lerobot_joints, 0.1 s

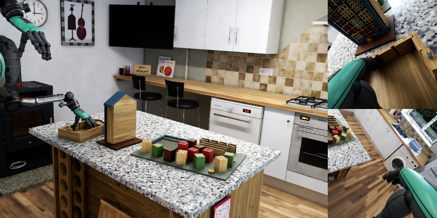R joints 121 22 -78 94 -96 100 -109, 431 8 526, 0 0 -100, 100 0 0, 96, tips 15 -12 123, 21 106 124, 4 106 125, -13 107 122, -28 104 102. L joints -16 37 54 72 66 -73 -60, 251 673 32, 0 0 -100, -100 4 0, 96, tips 13 14 120, 20 -116 117, 3 -113 120, -12 -120 114, -28 -116 93. Torso joints 406. Base. Camera 1144 -945 608, -23 95 -23, 97 24 5
{"right_j1.pos": 120.6, "right_j2.pos": 22.0, "right_j3.pos": -77.7, "right_j4.pos": 94.2, "right_j5.pos": -95.6, "right_j6.pos": 100.2, "right_j7.pos": -109.0, "right_grip.pos": 100, "right_thumb_x.pos": 14.9, "right_thumb_y.pos": -12.0, "right_thumb_z.pos": 123.1, "right_index_x.pos": 21.1, "right_index_y.pos": 105.6, "right_index_z.pos": 124.2, "right_middle_x.pos": 3.9, "right_middle_y.pos": 106.3, "right_middle_z.pos": 125.3, "right_ring_x.pos": -12.6, "right_ring_y.pos": 106.7, "right_ring_z.pos": 121.6, "right_little_x.pos": -28.2, "right_little_y.pos": 104.4, "right_little_z.pos": 102.2, "left_j1.pos": -16.1, "left_j2.pos": 37.0, "left_j3.pos": 54.4, "left_j4.pos": 71.6, "left_j5.pos": 66.1, "left_j6.pos": -72.7, "left_j7.pos": -60.0, "left_grip.pos": 100, "left_thumb_x.pos": 13.3, "left_thumb_y.pos": 14.4, "left_thumb_z.pos": 120.2, "left_index_x.pos": 20.2, "left_index_y.pos": -116.1, "left_index_z.pos": 117.0, "left_middle_x.pos": 3.4, "left_middle_y.pos": -113.0, "left_middle_z.pos": 119.7, "left_ring_x.pos": -12.0, "left_ring_y.pos": -119.7, "left_ring_z.pos": 113.9, "left_little_x.pos": -28.1, "left_little_y.pos": -116.3, "left_little_z.pos": 93.1, "t1.pos": 405.9, "forward.pos": 0.0, "left.pos": 0.0, "turn_left.pos": 0.0}

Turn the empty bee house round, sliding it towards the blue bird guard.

{"right_j1.pos": 120.6, "right_j2.pos": 22.2, "right_j3.pos": -77.7, "right_j4.pos": 94.4, "right_j5.pos": -95.6, "right_j6.pos": 100.2, "right_j7.pos": -109.0, "right_grip.pos": 100, "right_thumb_x.pos": 14.9, "right_thumb_y.pos": -12.0, "right_thumb_z.pos": 123.1, "right_index_x.pos": 21.1, "right_index_y.pos": 105.6, "right_index_z.pos": 124.2, "right_middle_x.pos": 3.9, "right_middle_y.pos": 106.3, "right_middle_z.pos": 125.3, "right_ring_x.pos": -12.6, "right_ring_y.pos": 106.7, "right_ring_z.pos": 121.6, "right_little_x.pos": -28.2, "right_little_y.pos": 104.3, "right_little_z.pos": 102.2, "left_j1.pos": -19.4, "left_j2.pos": 31.2, "left_j3.pos": 55.7, "left_j4.pos": 81.5, "left_j5.pos": 61.4, "left_j6.pos": -70.1, "left_j7.pos": -49.9, "left_grip.pos": 100, "left_thumb_x.pos": 15.5, "left_thumb_y.pos": 24.8, "left_thumb_z.pos": 115.9, "left_index_x.pos": 21.0, "left_index_y.pos": -118.2, "left_index_z.pos": 116.0, "left_middle_x.pos": 4.4, "left_middle_y.pos": -119.0, "left_middle_z.pos": 118.0, "left_ring_x.pos": -12.1, "left_ring_y.pos": -120.6, "left_ring_z.pos": 113.2, "left_little_x.pos": -28.1, "left_little_y.pos": -116.4, "left_little_z.pos": 93.2, "t1.pos": 405.9, "forward.pos": 0.0, "left.pos": 0.0, "turn_left.pos": 0.0}
